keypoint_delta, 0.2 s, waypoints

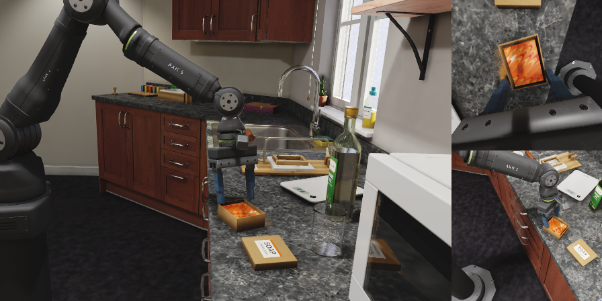R 38 332 840, 11 97 -20, -88 0 -48, 71. Camera 387, 1 25 97, 100 -4 0

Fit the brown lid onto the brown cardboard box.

R502482494501501498500500501
